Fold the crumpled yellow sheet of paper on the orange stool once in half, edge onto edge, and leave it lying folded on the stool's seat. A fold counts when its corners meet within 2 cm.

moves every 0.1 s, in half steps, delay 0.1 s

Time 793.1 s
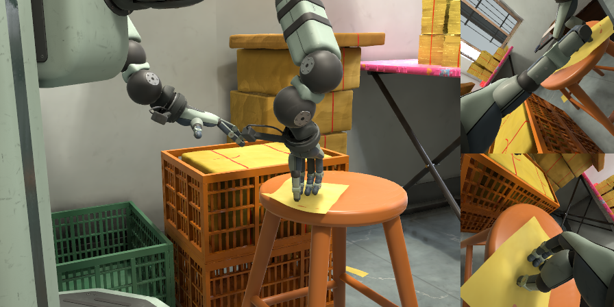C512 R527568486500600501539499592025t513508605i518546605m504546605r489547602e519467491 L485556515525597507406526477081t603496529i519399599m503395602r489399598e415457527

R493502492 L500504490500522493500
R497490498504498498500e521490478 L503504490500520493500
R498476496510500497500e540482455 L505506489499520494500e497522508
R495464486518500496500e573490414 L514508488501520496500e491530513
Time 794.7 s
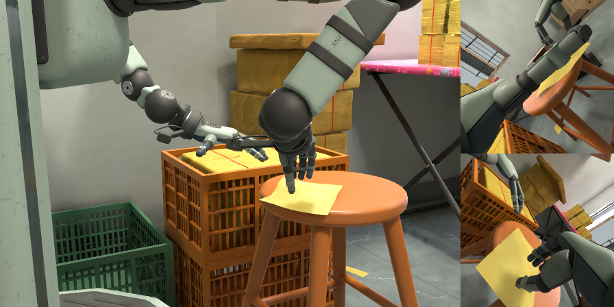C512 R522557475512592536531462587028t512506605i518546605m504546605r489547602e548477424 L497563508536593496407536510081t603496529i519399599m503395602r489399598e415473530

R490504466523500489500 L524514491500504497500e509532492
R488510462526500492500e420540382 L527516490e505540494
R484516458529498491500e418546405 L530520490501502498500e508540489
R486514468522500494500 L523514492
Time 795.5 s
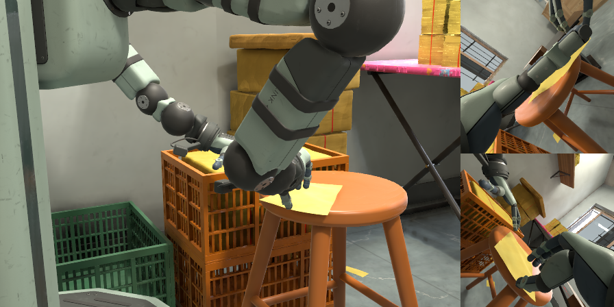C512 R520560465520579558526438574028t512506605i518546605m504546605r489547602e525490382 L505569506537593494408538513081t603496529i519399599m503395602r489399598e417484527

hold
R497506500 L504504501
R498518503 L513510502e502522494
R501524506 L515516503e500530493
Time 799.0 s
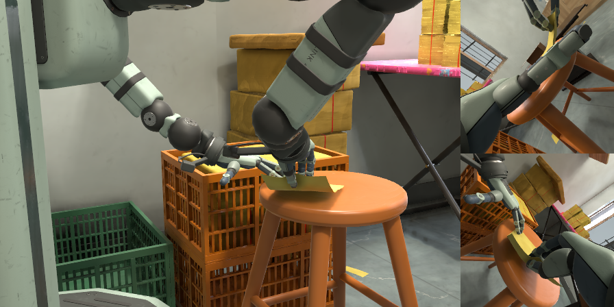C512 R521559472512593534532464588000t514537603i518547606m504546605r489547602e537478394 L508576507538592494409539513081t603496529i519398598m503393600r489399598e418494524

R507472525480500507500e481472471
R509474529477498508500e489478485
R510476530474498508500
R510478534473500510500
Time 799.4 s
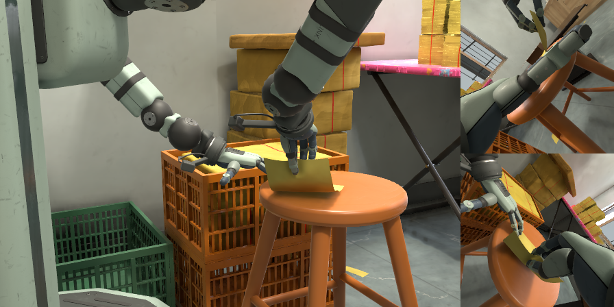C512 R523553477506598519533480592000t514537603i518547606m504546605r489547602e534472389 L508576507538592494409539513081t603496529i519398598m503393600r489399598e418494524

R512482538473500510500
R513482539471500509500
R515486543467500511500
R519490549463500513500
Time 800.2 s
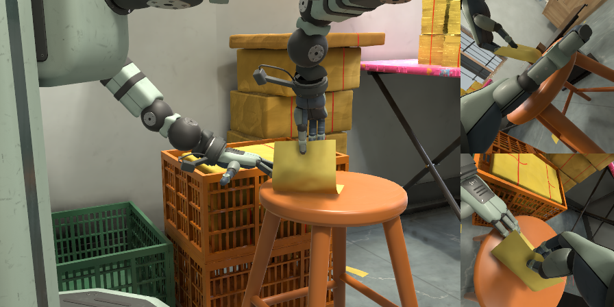C512 R530549494490596474532528590000t514537603i518547606m504546605r489547602e548475425 L508576507538592494409539513081t603496529i519398598m503393600r489399598e418494524

R512522544462498512500e491498620 L498504499
R510528537465498511500e483490611
R514536535465500511500e471490610
R514544532467500511500e463502612
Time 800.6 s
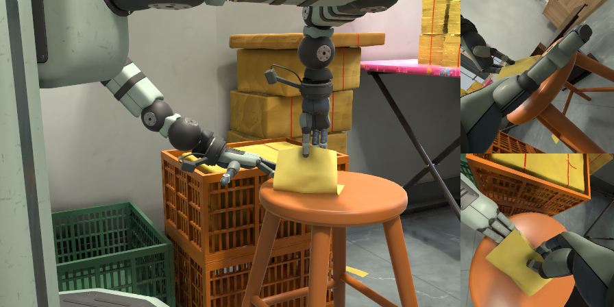C512 R532554502482584449528555579000t514537603i518547606m504546605r489547602e546476449 L508576507539592494409539513081t603496529i519398598m503393600r489399598e418494524

R510544527477500508500e464508593
R506542519485500504500e466510567
R506534509e479510539
R502524504e489506519
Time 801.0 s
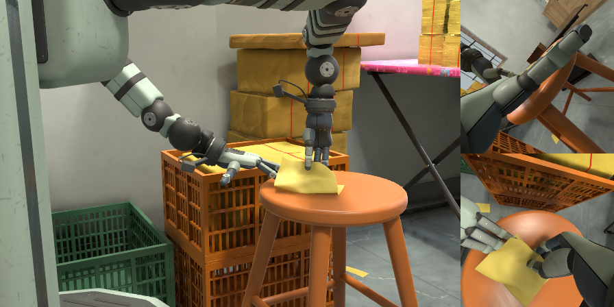C512 R534562508476571434524570567000t514538603i518548606m504546605r489547602e539477468 L508576507539592494409539513081t603496529i519398598m503393600r489398598e418494524

R501512498
hold
hold
hold
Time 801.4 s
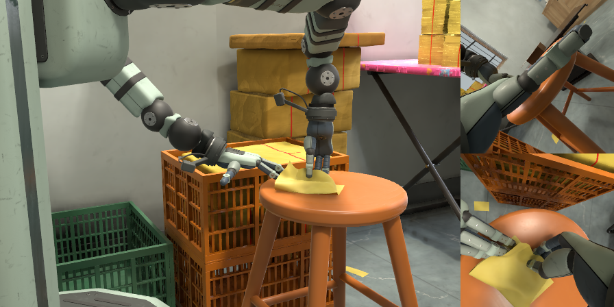C512 R535566508477571433524571567000t513538603i518548606m504546605r489547602e538477471 L508576507539592494409539513081t603496529i519398598m503393600r489398598e418494524

R500494497500502500500
R501490496500504500500
R500488493500504500500e504490495
R502490491500504500500e502486494
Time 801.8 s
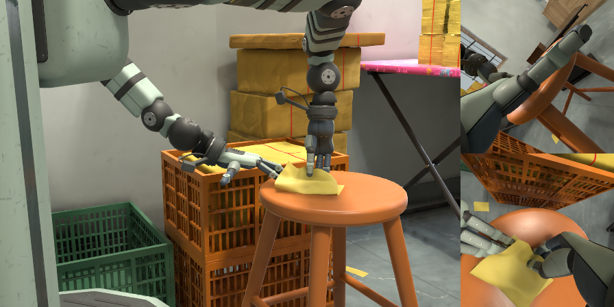C512 R535565508475571434525571566000t514538603i518548606m504546605r489547602e538477470 L508576507539592494409539513081t603496529i519398598m503393600r489398598e418494524

R503496490e504494495
R501502488e504498495
R500506490
R500506493
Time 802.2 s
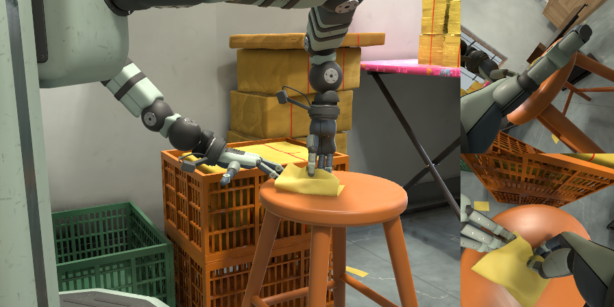C512 R535565506474571434526571566000t514538603i518548606m504547605r489547602e539475468 L508576507539592494409539513081t603496529i519398598m503393600r488398598e418494524

hold
R500502497
R498500499
hold
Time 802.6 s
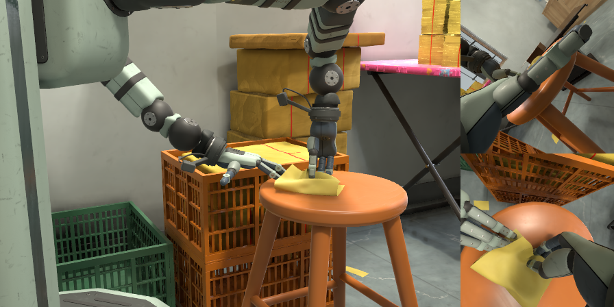C512 R536566505474571434526571566000t514538603i518548606m504547605r489547602e539475468 L508576507538592494409539513081t603496529i519398598m503393600r489398598e418494524

hold
R498502499
R498506499
R498508499
R498498499m500499500 L498498499500500500500
L497500500500500503500
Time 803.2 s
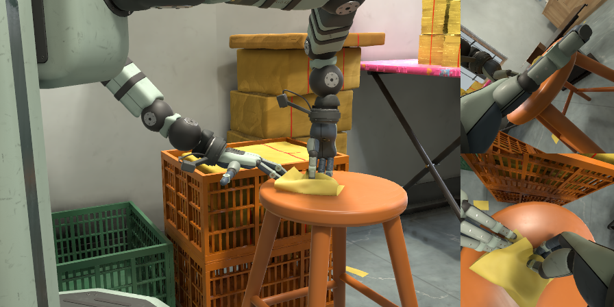C512 R536566505474571434526571566000t513537603i518548606m504545605r489547602e539476468 L508576507538592494409539513081t603496529i519398598m503392600r489398598e418494524

Rm499500500 L497500500500500503500
hold
hold
Rm501500500
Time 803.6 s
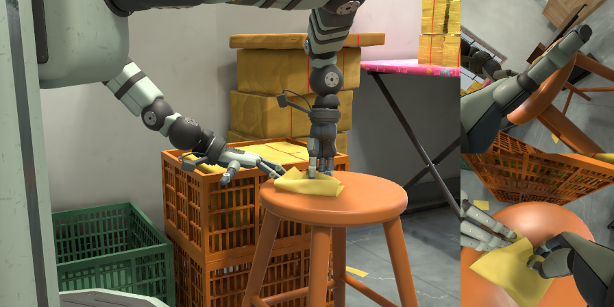C512 R536566505474571434526571566000t513538603i518548606m503546605r489547602e539475468 L508576507538592494409539513081t603496529i519398598m504393600r489399598e418493524

L496502499
L476496505500500503500
L454490508
L452472502
Rm499499499 L461456489
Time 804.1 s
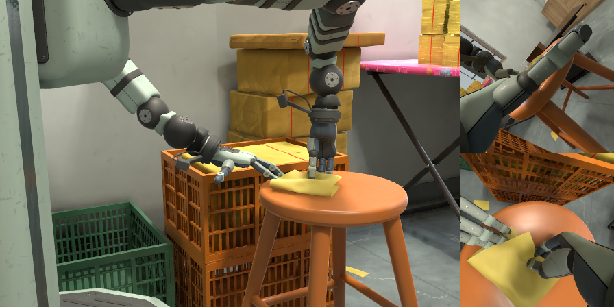C512 R536566505474571434526571566000t514538603i518548606m504546605r489547602e539475468 L504575508537593495408537514081t603496529i519399599m503394601r489399598e416491527

L488452476
L514458468
L519474474
Rm501500500 L508488489
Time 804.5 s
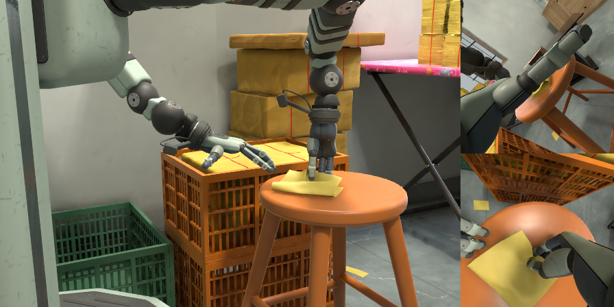C512 R536566505474571434526571566000t514538603i518548606m503546605r489547602e539475468 L501567504537593495408537513081t603496529i519399599m503395601r489399598e414482529

hold
hold
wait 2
L500498500
L500496500
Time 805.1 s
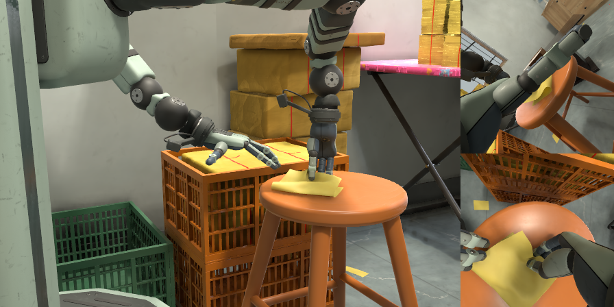C512 R536566505474571434526571566000t514538603i518548606m504546605r489547602e539475468 L502565502537593495408537513081t603496529i519399599m503395601r489399598e415481529

hold
hold
hold
R498488499503502500500 L483506513501508496500
R497478498503504500500 L471514526500514493500
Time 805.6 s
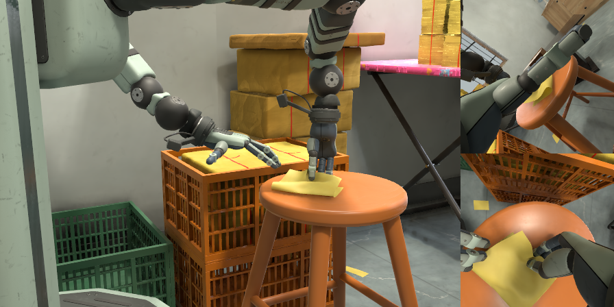C512 R536566505474571434526571566000t514538603i518548606m504546605r489547602e539475468 L502565503537593495408537513081t603496529i519399599m503395601r489399598e415481529

R497474498504504498500 L478522531499510494500
R495474496508502496500 L492526524
R496472492514500495500 L505530516498502499500
R495472489516500495500 L509528512
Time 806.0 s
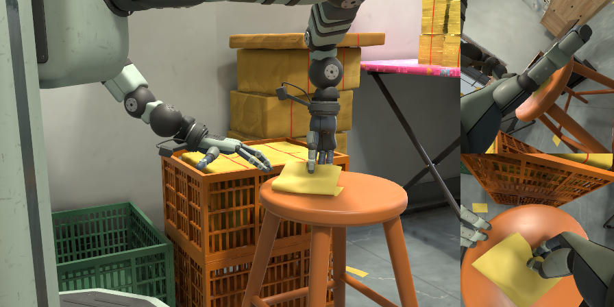C512 R535562505474573437528568568000t514538603i518548606m504546605r489547602e541473464 L498569508539592492411540519081t603496529i519399599m503395601r489399598e412485530

R496482492511500495500 L507516508
hold
hold
R498498499
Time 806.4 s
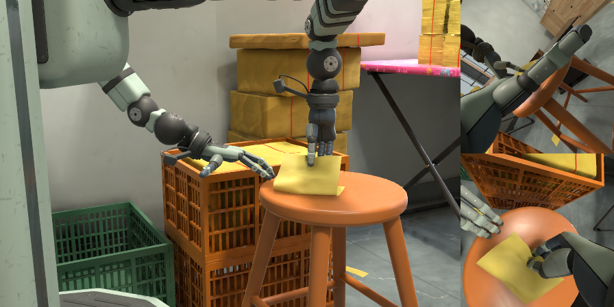C512 R535559504476579443530562573000t514538603i518547606m504546605r489547602e544471457 L500573510540591491411541520081t603496529i519399599m503395601r489399598e413489529

hold
L500500500
L513502499
L527506497
L532504494
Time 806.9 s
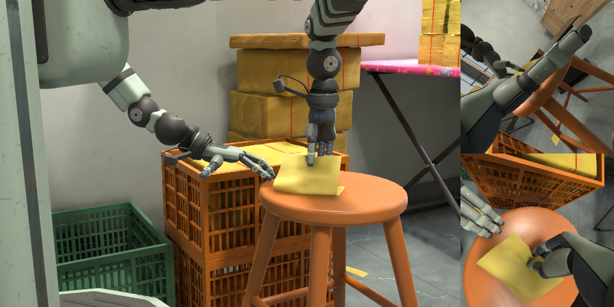C512 R535558504476579443530562573000t514538603i518547606m504546605r489547602e544471457 L501574510540591491411541520081t603496529i519399599m503395601r489399598e413490528

L529502491
L523502489
L516506492
L511512495
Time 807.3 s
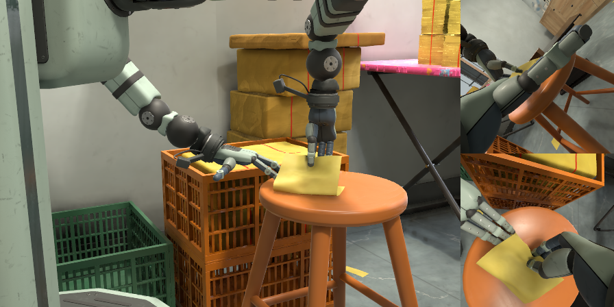C512 R535558504476579443530562573000t514538603i518547606m504546605r489547602e544471457 L507575508540591491411541520081t603496529i519399599m503395601r489399598e417493525

R498500499 L503514500
R499510494493500502500 L498510499
R498520489486500505500 Lm500502502
R497526490485500507500 Lm500503503
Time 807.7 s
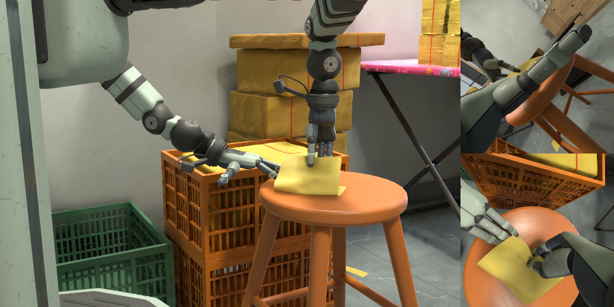C512 R535559503476578442530563572000t514538603i518547606m504546605r489547602e544471458 L509577508541591491411542520081t603496529i519398598m503393601r489399598e418496523

R498524493489500505500 Lm500505504
R498520496493500502500 Lm500507504
R498518496 Lm500509504
R500516497 Lm500510504
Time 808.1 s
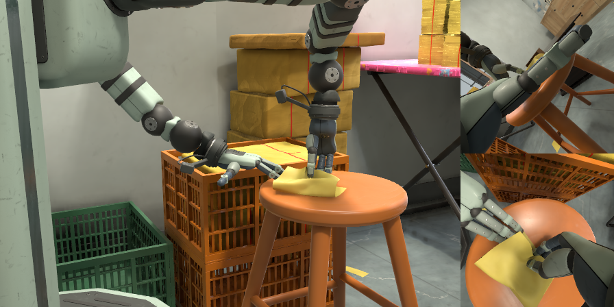C512 R534564501473571435527570566000t514538603i518548606m504546605r489547602e542474463 L509577508541591491412542519081t603496529i519398598m503393602r489398598e418496523

R498512499 Lm500509503
R498506499 L496506499m500508502
hold
Rm499501501
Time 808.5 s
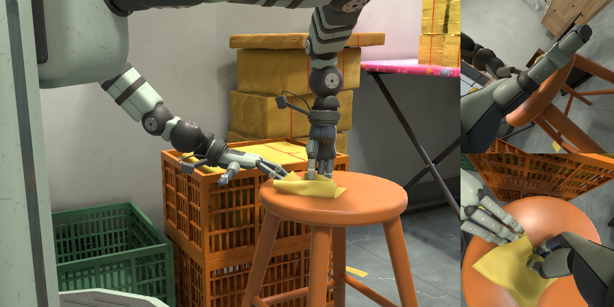C512 R534567501473571435527570566000t513537603i518547606m504545605r489547602e541475464 L509577508541591491412542519081t603496529i519398598m503394601r489399598e418496523

R498502499497500500500m499502502 Lm500509503
Rm498503502 Lm500510504
Rm499504502 Lm500511504
R501502496500500500500m499506502 L494504501m500511505
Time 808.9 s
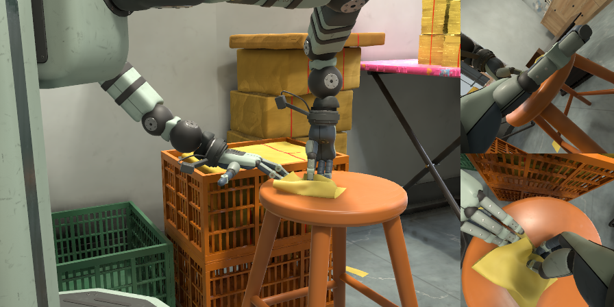C512 R534567502473571435527571565000t513537603i518547606m503544605r489547602e541475465 L509577508541591491412542519081t603496529i519398598m503394601r489399598e418496523

Rm500507502 L492496501m500512505
Rm501509502 L486488502m500512506e489486515
Rm502510501 L474484505
Rm502511502 L464482508m501505503
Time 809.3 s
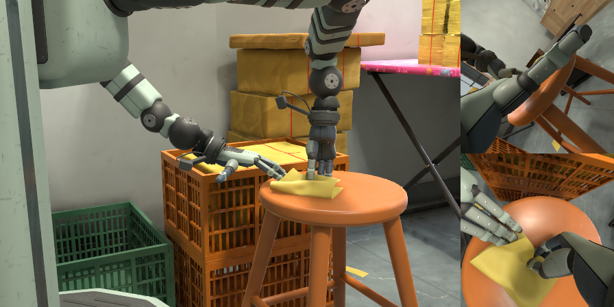C512 R535567502473571435527570566000t514537603i518547606m503544605r489547602e541475465 L508575508540591491411541520081t603496529i519399599m503400604r489399598e417494524

R497502498m502511503 L458478504m500497499
Rm501512504 L458472496m500492496
R496502499m499511505 L465464484m500492496
Rm497510504 L478456472
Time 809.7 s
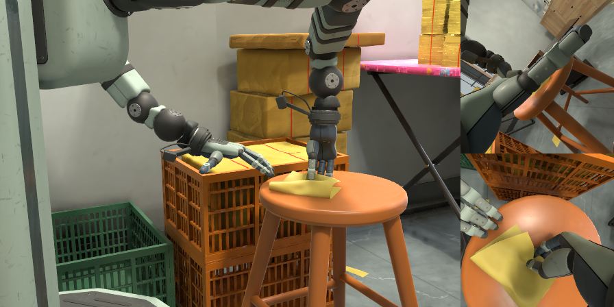C512 R535567501473571435527570565000t514537603i518548606m504545604r489547602e541475464 L499570508540591491411541519081t603496529i519399599m503398604r489399598e412488530

Rm496508504 L503458462
Rm496507504 L522468464m500499499
Rm497506503 L519484474
Rm499506503 L507494490
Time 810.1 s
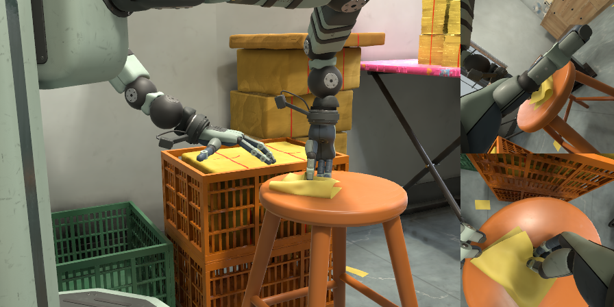C512 R534566502473571435527570566000t514538603i518548606m502546606r489547602e541475464 L500563501540591491411541520081t603496529i519399599m504395602r489399598e413480530

Rm501506502
Rm503506502
Rm503506501
Rm503506500
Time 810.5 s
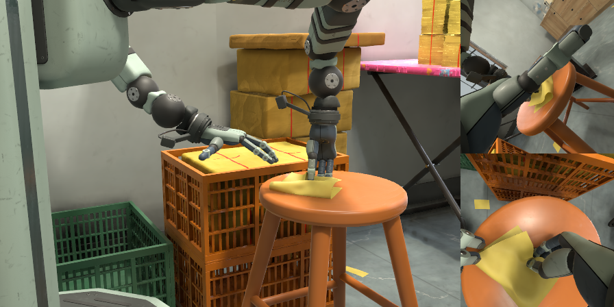C512 R535567501473571435527570566000t514538603i518548606m503545606r489547602e541475464 L501563501540591491411541520081t603496529i519399599m504395602r489399598e414480530

Rm502507500
Rm501508501 L498498499
Rm498508502
Rm497508504 L501500498
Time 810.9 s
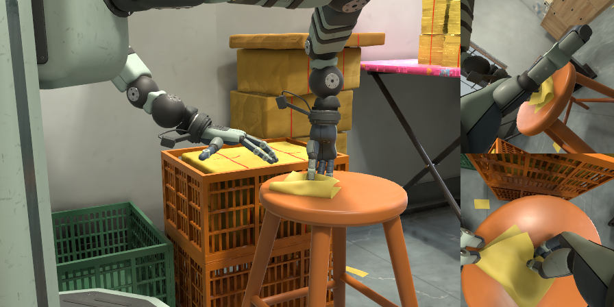C512 R535566501473571435527570566000t514538603i518548606m505545604r489547602e541475464 L501562501540591491411541520081t603496529i519399599m504395602r489399598e414480530

Rm496507504 L517508490497500500500
Rm496505503 L538518478492500501500
Rm497505503 L550520472488500503500
Rm499505503 L553516472486500502500e524546471
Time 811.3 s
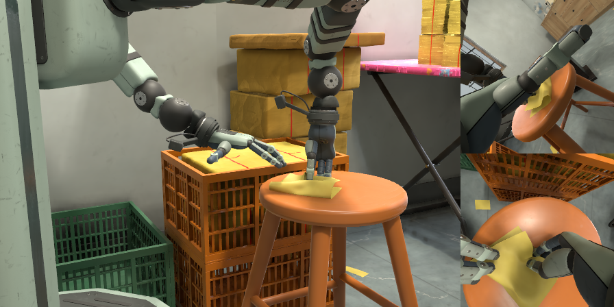C512 R534567502473571435527570566000t514538603i518548606m502545605r489547602e541475464 L506565498539591488410541518081t603496529i519399599m504395602r489399598e416483528

Rm501506504 L552510473486500502500e519548471
Rm502506503 L549506477488500503500e516548472
Rm503506502 L545506479490500503500e515546469
L540510482492500501500e515544466
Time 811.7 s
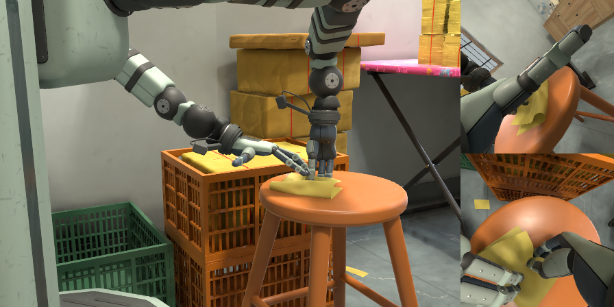C512 R535567501473571435527570566000t514538603i518548606m503545606r489547602e541475464 L517567492537591479409540514081t603496529i519399599m504395602r489399598e421492522

Rm503506499 L525516489e511538471
Rm501507499 L511522495e507532478
Rm500508499 L502524497e503526482
Rm497508501 L500522497e502522484
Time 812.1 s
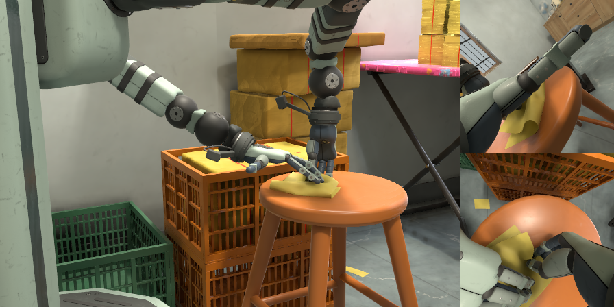C512 R535567501473571435527571565000t514538603i518548606m505545603r489547602e541475464 L522571490536590476409540513081t603496529i519399599m504394602r489399598e423500516

Rm496509504 L496518495507500498500e500516490
Rm497506504 L494512488514500498500e498508496
Rm497502503 L494510488
Rm499501503 L496504492504500501500
